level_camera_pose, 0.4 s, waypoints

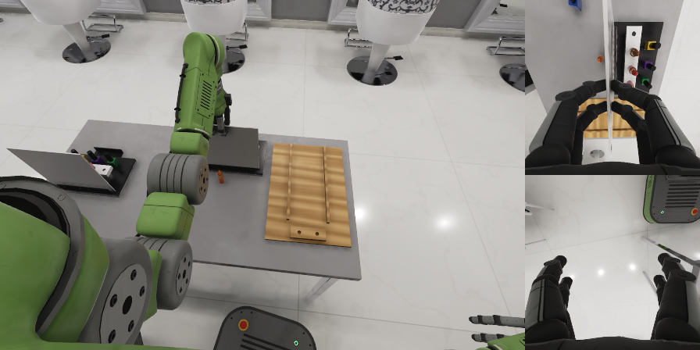R 571 687 7, 0 100 0, -96 0 27, 126, tips 18 -74 147, 18 74 147, -18 74 147, -18 -74 147. L -133 580 564, 1 100 2, 14 -2 99, 0, tips 18 2 145, 18 -12 145, -18 -11 145, -18 4 145. Base. Head 16 56. Camera 837, 0 83 55, 100 0 0
R643672252500600500404500527126t500500500i500500500m500500500r500500500 L467645391501600502514498599000t500500500i500500500m500500500r500500500 B500500500 E500500

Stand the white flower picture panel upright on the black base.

L467646392501600502514498599000t500482488i500518493m500513495r500482489
